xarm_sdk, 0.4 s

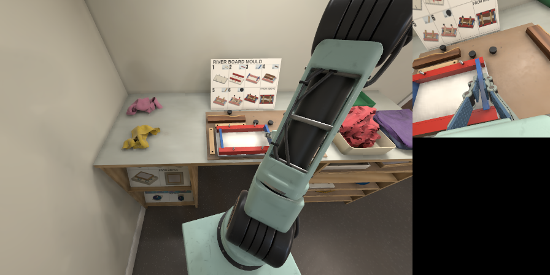R 410 -317 78, 69 -14 -71, -19 -98 0, 11. Base. Camera -6 117 670, 62 -15 -77, -24 -97 0
arm.set_servo_cartesian([409.7, -317.0, 77.7, 179.8, -44.9, -11.0])
arm.set_gripper_position(67)
base.move(0.0, 0.0, 0.0)

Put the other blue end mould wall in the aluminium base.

arm.set_servo_cartesian([409.8, -317.0, 68.3, 179.7, -44.9, -11.0])
arm.set_gripper_position(1)
